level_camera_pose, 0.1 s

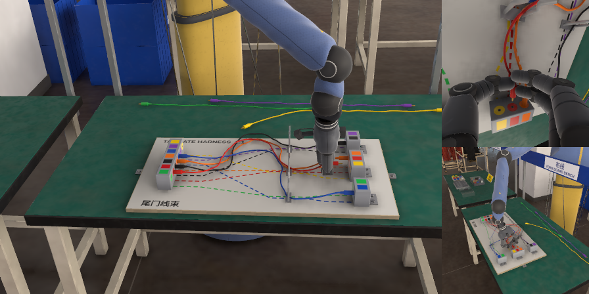R 248 837 1241, 9 93 35, 9 -36 93, 0, tips 0 -12 160, 15 2 159, -15 11 161. Base. Camera 882, -3 52 85, 100 6 0
R562709560509593535509464593000t500500500i500500500m500500500 B500500500

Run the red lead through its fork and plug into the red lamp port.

R565709560509593535508464593000t500521484i500488492m500480488
